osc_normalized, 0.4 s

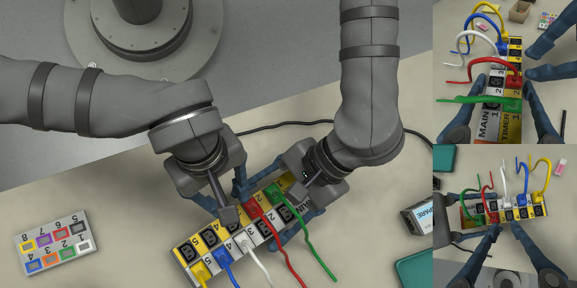R 685 3 91, 42 8 -90, 20 -98 0, 28. L 730 43 33, 24 -67 -70, -97 -20 -14, 91. Camera 690 -20 854, -12 5 -99, 38 93 0

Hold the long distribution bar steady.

[0.039, -0.034, -0.010, 0.000, 0.000, 0.000, 0.56, 0.010, -0.055, 0.002, 0.000, 0.000, 0.000, -0.47]
